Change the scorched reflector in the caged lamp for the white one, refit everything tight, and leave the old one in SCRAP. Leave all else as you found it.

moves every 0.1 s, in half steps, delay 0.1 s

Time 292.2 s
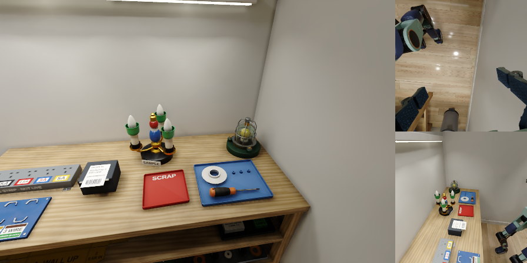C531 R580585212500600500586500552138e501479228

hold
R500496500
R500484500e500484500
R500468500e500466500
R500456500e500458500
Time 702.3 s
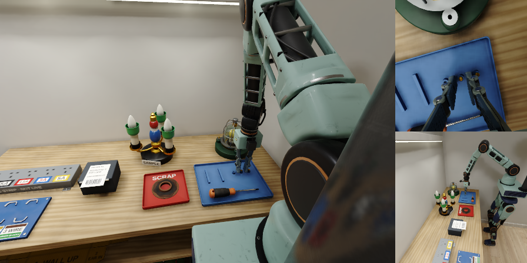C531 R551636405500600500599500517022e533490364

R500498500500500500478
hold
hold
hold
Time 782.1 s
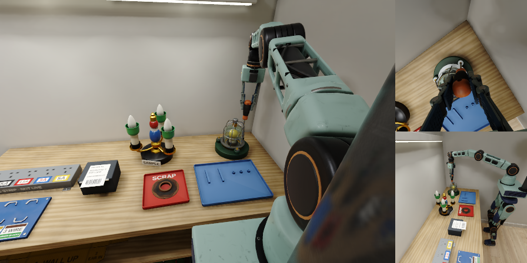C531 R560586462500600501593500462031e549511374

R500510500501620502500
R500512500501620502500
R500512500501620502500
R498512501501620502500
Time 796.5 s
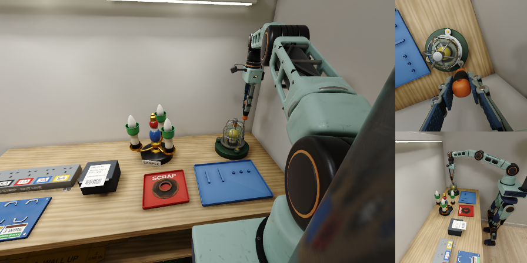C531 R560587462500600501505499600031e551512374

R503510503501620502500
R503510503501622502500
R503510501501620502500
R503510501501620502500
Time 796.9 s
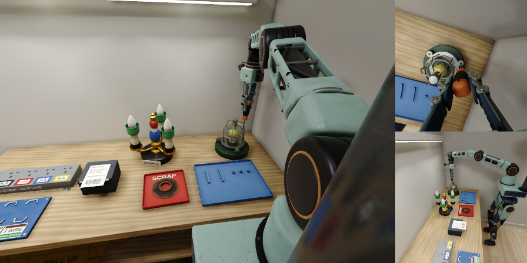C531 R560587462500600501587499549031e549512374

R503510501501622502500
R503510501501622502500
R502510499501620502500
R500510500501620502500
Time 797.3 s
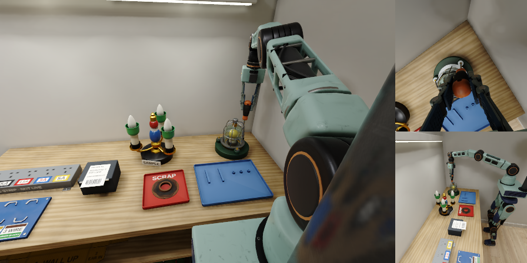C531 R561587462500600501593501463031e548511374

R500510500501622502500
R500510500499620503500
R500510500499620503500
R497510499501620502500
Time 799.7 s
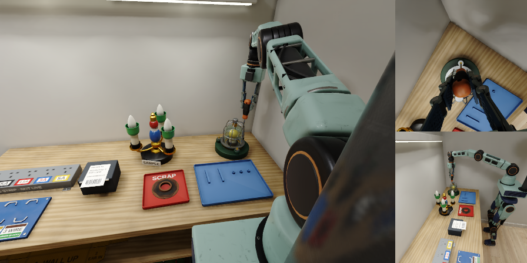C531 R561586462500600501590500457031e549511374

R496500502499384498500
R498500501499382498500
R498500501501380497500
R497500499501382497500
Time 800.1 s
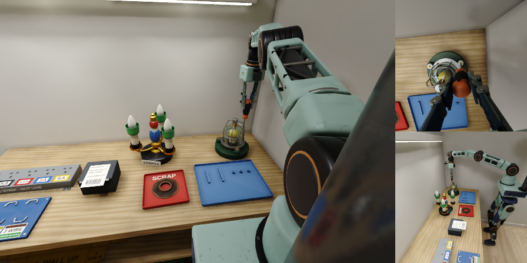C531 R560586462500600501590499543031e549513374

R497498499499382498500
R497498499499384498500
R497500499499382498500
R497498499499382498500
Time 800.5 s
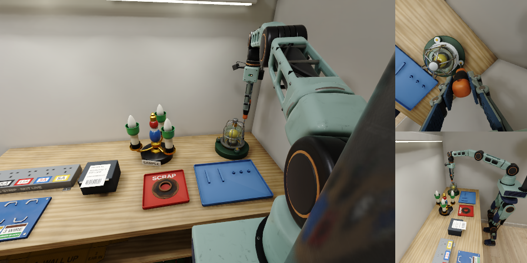C531 R559586462500600501512499599031e551511374

R499500498499390498500
R501500497500432500500
R499498498500476500500
hold
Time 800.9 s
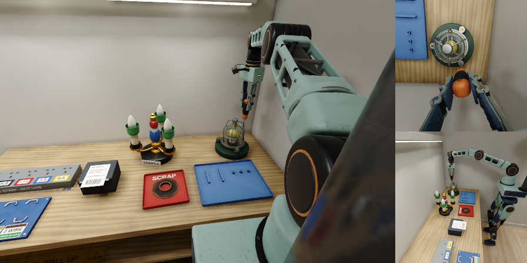C531 R559585462500600501451499587031e552510373

hold
R500512500
R501520502500508500500
R501516502501550502500
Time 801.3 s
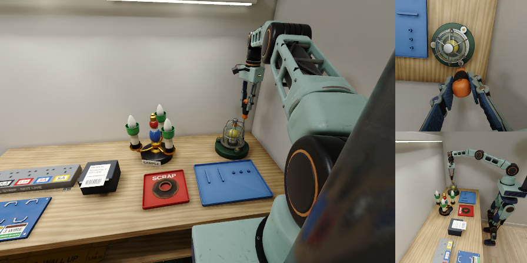C531 R559587462500600501451499587031e552511374

R502510504501594502500
R502510504501614502500
R502510504501620502500
R503510503501618502500
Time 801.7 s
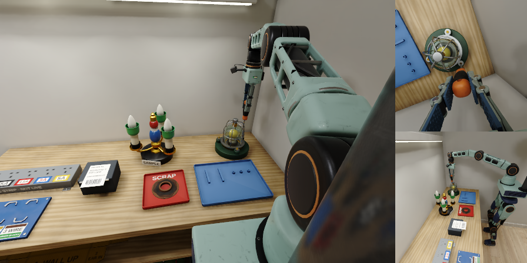C531 R559587462500600501506499600031e551512374

R503510503501620502500
R503510501501618502500
R503510501501620502500
R503510501499620503500
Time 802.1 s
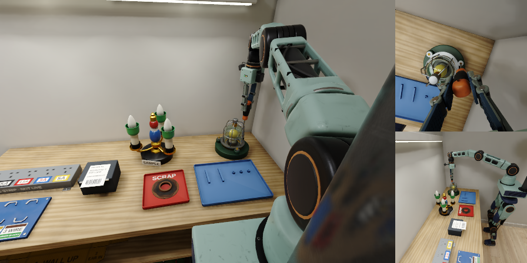C531 R560587462500600502581499558031e550512374

R503510501499620503500
R502510499501620502500
R501510497501620502500
R500510500499618503500
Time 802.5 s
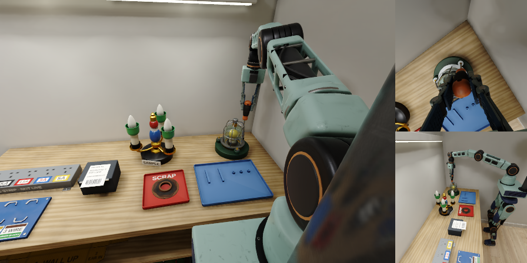C531 R561587462500600502593501462031e548510374

R500510500499618503500
R499510498499618503500
R497510499501620502500
R497510499499620503500
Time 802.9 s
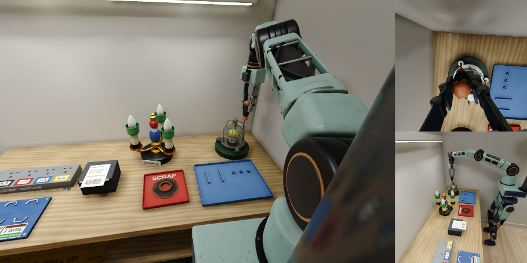C531 R561587461500600502529502404031e546510374

R498510501499618503500
R498510501499618503500
R496510502501622502500e481504502
R496510502501620502500e479506503
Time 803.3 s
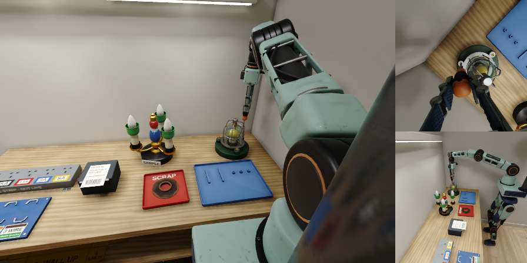C531 R560587461500600501444501417031e544511374

R496508502500612500500e486506502
R497500503500570500500
R499490503500518500500
R502488499500456500500
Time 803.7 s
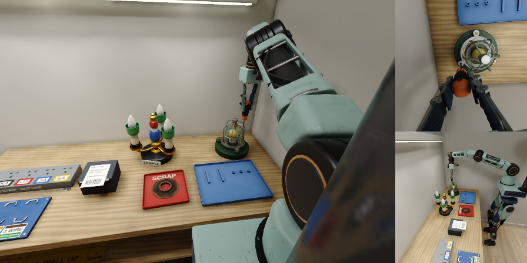C531 R560587461500600501406501467031e542512374

R502492499500408500500
R502498499500386500500
R503500501501382497500
R503498501501384497500
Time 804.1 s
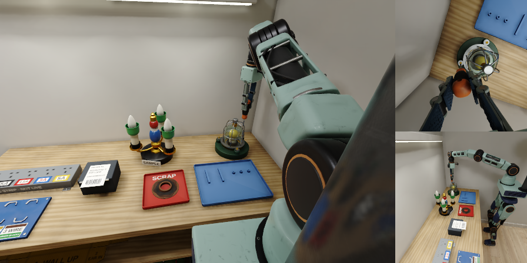C531 R560586461500600501439501421031e544511374

R503498501499382498500
R503500501499382498500
R501500502499382498500
R501498502499384498500
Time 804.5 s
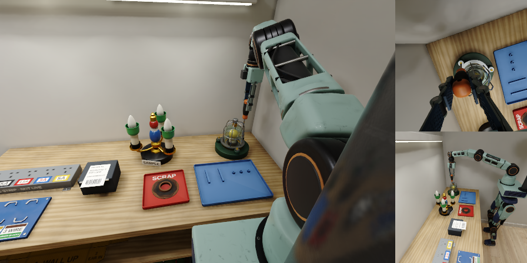C531 R561586462500600501524501403031e546511374

R501500502499384498500
R499500503500382500500
R498498501500382500500
R498500501501382497500
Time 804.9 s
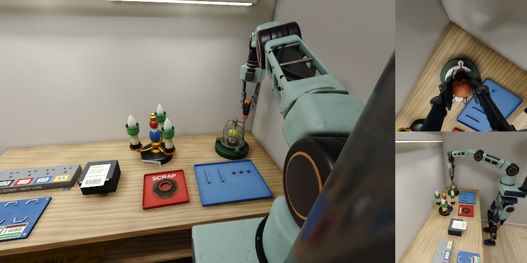C531 R560586462500600501590501457031e548512374

R499500503501382497500
R498498501499384498500
R498500501499382498500
R498500501501382497500
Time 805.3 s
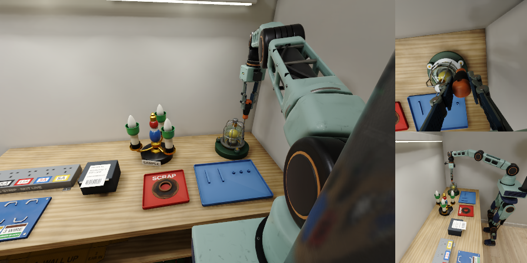C531 R560586462500600501585500553031e550512374

R497500499501382497500
R497498499499380498500
R497500499499382498500
R497502499499384498500
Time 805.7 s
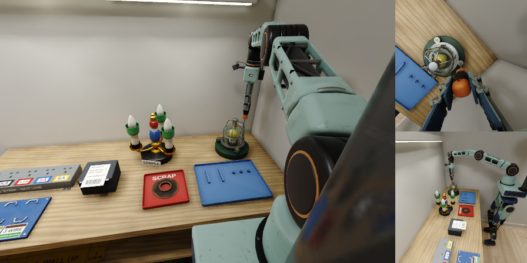C531 R560586462500600501523499597031e551512374

R499500498501390497500
R499510498501432497500
R499518498500484500500
R499514503501546502500
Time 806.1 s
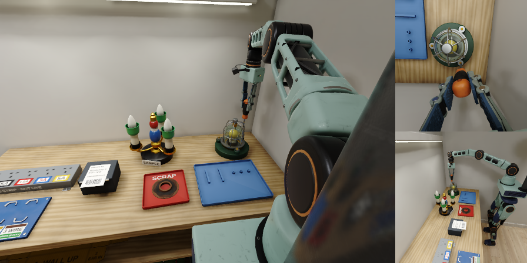C531 R559587462500600502452499587031e552510373

R502510504501592502500
R502510504499612503500
R502510504501616502500
R501510502501618502500
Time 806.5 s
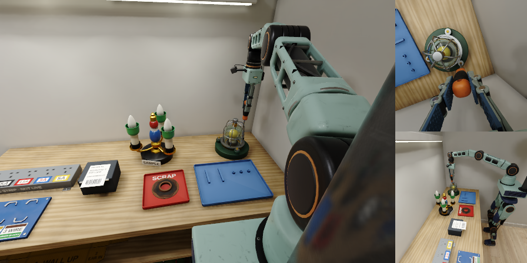C531 R560587462500600501516499599031e551512374

R501510502501618502500e486502504
R501510502499618503500
R501510502501616502500
R502510499501616502500
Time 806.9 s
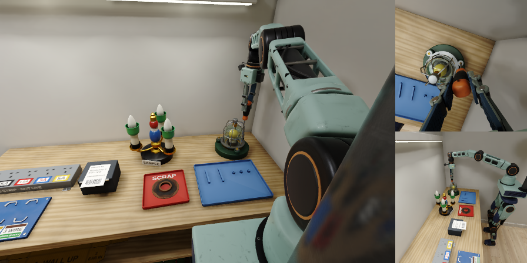C531 R560587462500600501586499551031e549512374

R503510501501618502500
R501510502499620503500
R500510500501620502500
R499510498501618502500
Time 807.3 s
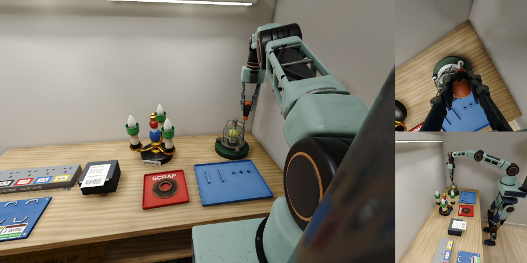C531 R561587462500600501597500477031e548513374

R500510500501618502500
R500510500499618503500
R500510500501618502500
R497510499501618502500
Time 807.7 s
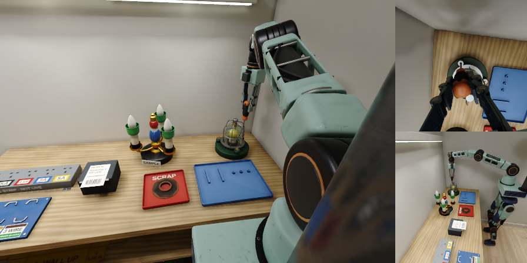C531 R561587461500600501545501411031e546511374

R498510501500614500500
R498510501498588501500
R500510500501560502500
R501500502500484500500
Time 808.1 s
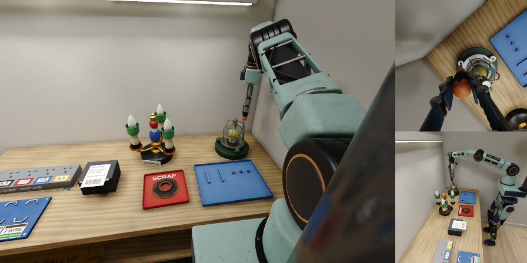C531 R560587461500600501471501404031e544511374

hold
hold
hold
R500502500
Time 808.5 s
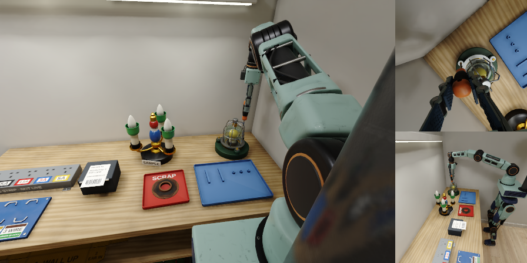C531 R560587461500600501478501402031e545511374

R500502500500502500500
R500502500500510500500
R500496500500512500500
R500482500
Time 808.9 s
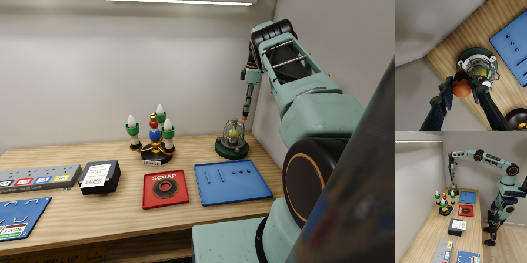C531 R560587461500600501475501403031e545511374

R503462501502496499500
R509448500504478498500
R512436497504460498500
R509418485502444499500
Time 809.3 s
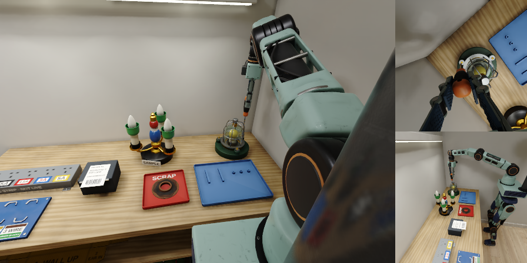C531 R561580461501600503480503402031e545508373

R504402476499432498500
R501396473499424498500
R496410476499422498500
R486434480499418498500
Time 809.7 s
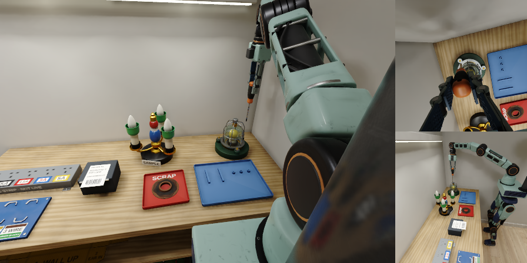C531 R562558457500600504536504407031e547495367

R478460486499416498500
R470482492499416498500
R465494496500418500500
R465500496500416500500
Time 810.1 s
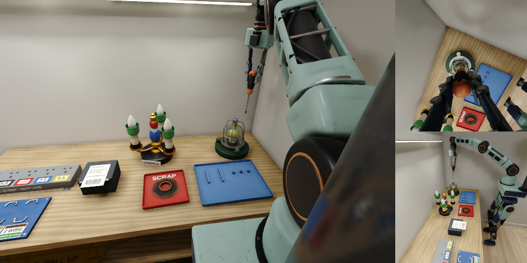C531 R558550454499600503579503439031e546491366

R465500496501416497500
R464500494501416497500
R464500494499416498500
R465498496500416500500
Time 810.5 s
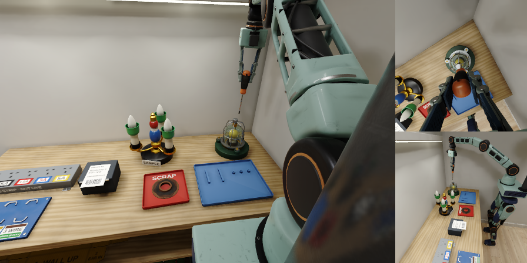C531 R550550453498600503600502498031e543489364

R465500496500418500500
R464500494502416499500
R464500494502416499500
R465498496501416497500
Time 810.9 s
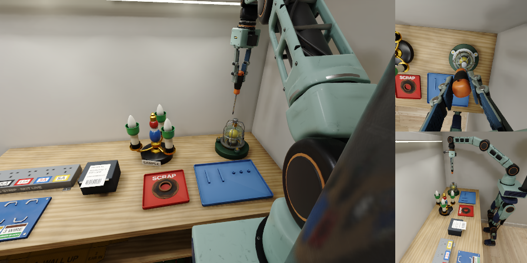C531 R542550452497600502581501558031e542488363

R465500496499416498500
R465500496499416498500
R467500495502418499500
R467500495502416499500
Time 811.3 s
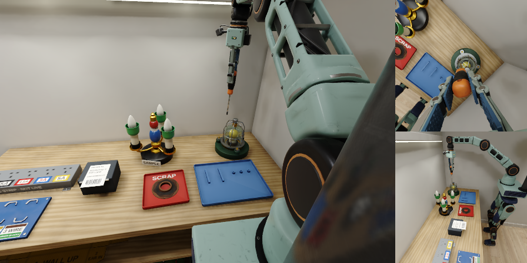C531 R535550451498600500531500595031e540488363

R468506497499416498500
R470522502499416498500
R476544509500418500500
R483568516502420499500
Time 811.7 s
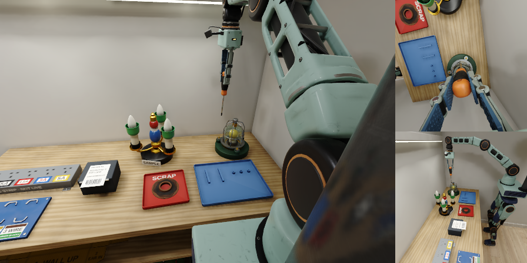C531 R528552451499600500468500595031e538488363

R492588521502422499500
R496596524502428499500
R499586522502438499500
R504568514502456499500
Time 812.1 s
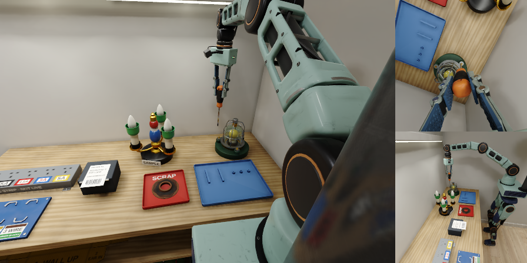C531 R525570455500600500421500561031e539496368

R510548507502472499500
R515530500500486500500e501504502
R514518496500494500500e500498500
R507508497e504494498
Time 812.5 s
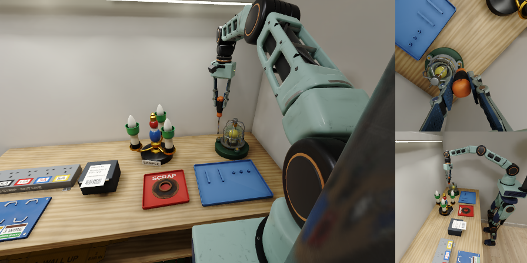C531 R528583456500600500408500540031e540500370

hold
R502500499
hold
hold
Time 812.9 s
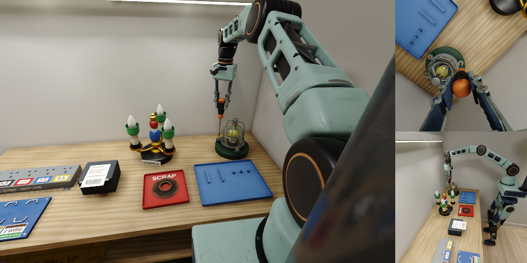C531 R528583456500600500408500539031e540499370

R502504504
R503508507498502501500
R502512505
R501512502
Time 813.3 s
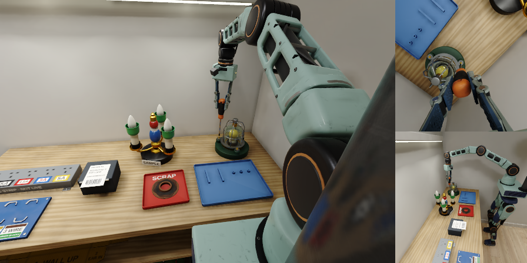C531 R529585457500600499408500540031e540502371

R500512500502500499500
R500512500502508499500
R499510503500550500500
R499510503500594500500
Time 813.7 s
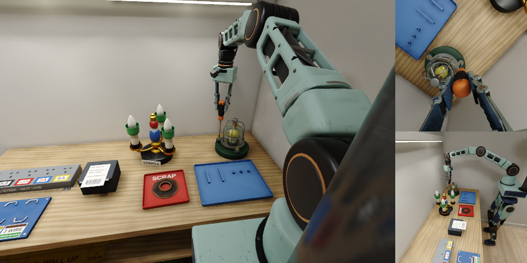C531 R529586457500600500409500542031e540502371

R499510503500612500500
R499508503500618500500
R502508504500620500500
R501508502500620500500
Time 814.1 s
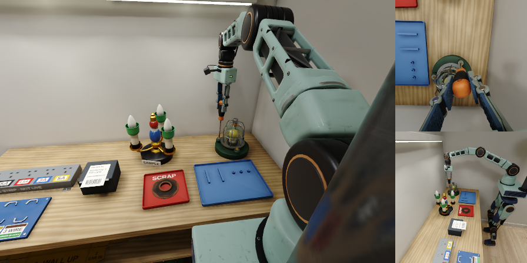C531 R529586457500600500465500594031e537503371

R501508502500618500500
R501508502500620500500
R501508502500620500500
R503508501500620500500
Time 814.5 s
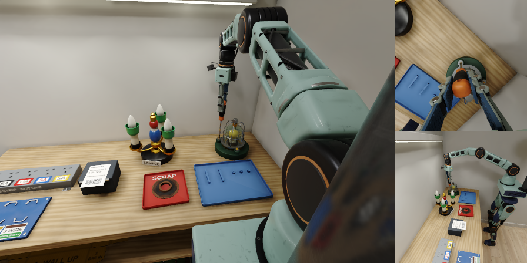C531 R529586458500600500561500580031e534504371

R503508501500620500500
R502508499499620498500
R502508499499618498500
R502508499502620499500
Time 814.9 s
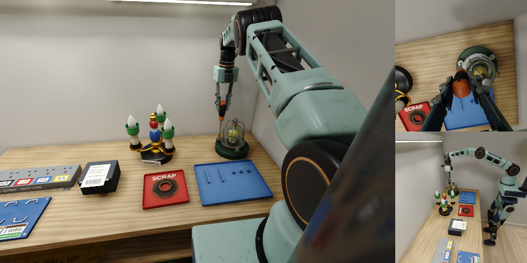C531 R530587458500600500600500502031e532504371

R501508497502620499500
R501508497499620498500
R500508500499620498500
R499508498500620500500
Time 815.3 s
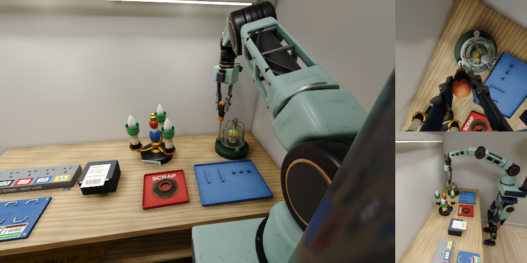C531 R530587457500600500573500431031e529503370

R499508498500620500500
R497508499499618498500e475510498
R497508499499620498500
R497508499499620498500
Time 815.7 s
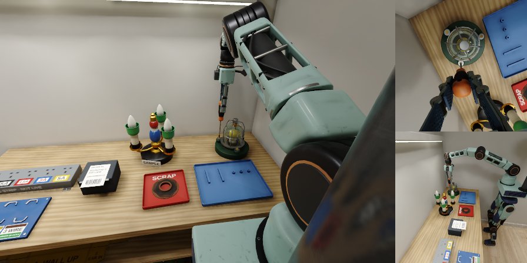C531 R530587457500600500492500400031e526504370

R497508499500620500500
R498508501500612500500
R498508501499570498500
R498508501499524498500
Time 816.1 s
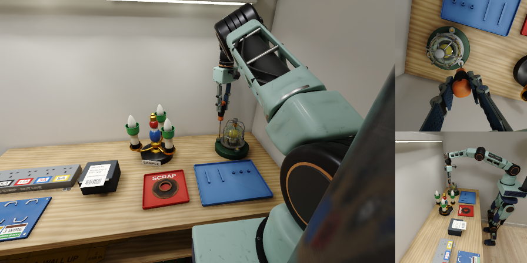C531 R529587457500600500418500443031e523505370

hold
hold
R500498500
R502490499500492500500
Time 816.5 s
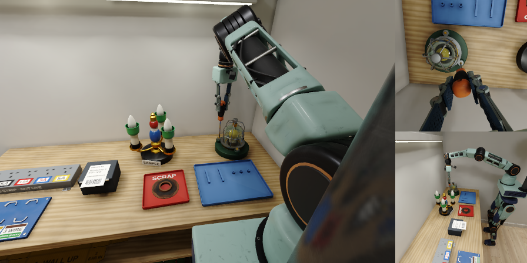C531 R529587457500600500412500452031e523506370

R502488499500450500500
R502492499500406500500
R503498501500386500500
R503500501500384500500
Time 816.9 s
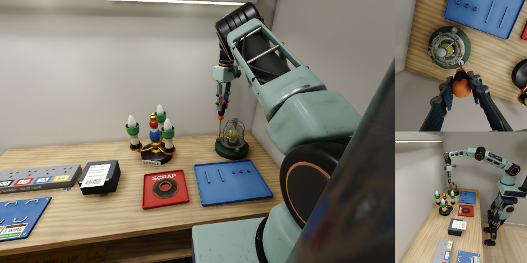C531 R529585457500600500436500423031e524504370

R503498501500384500500
R503498501500382500500
R501498502500382500500
R499500503500382500500
